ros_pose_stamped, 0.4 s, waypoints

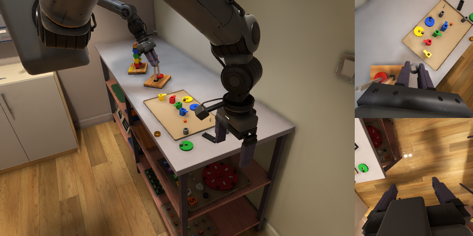R 346 -524 259, 0 0 -100, 0 -100 0, 94. L 452 315 181, 28 -40 -87, -83 -56 0, 23. Base. Camera 26 -896 686, 34 75 -57, 90 -43 -3
right_pose: {position: {x: 0.3458, y: -0.5237, z: 0.2586}, orientation: {x: -1.000, y: 0.000, z: 0.000, w: 0.001}}
right_gripper: {position: 0.0940}
left_pose: {position: {x: 0.4523, y: 0.3148, z: 0.1806}, orientation: {x: 0.855, y: -0.453, z: 0.224, w: 0.116}}
left_gripper: {position: 0.0233}
base: {forward: 0.0000, left: 0.0000, turn_left: 0.000}

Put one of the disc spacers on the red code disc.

right_pose: {position: {x: 0.3458, y: -0.5237, z: 0.2586}, orientation: {x: -1.000, y: 0.000, z: 0.000, w: 0.000}}
left_pose: {position: {x: 0.5142, y: 0.4429, z: 0.2112}, orientation: {x: 0.838, y: -0.485, z: 0.218, w: 0.122}}
left_gripper: {position: 0.0001}
base: {forward: 0.0000, left: 0.0001, turn_left: 0.000}
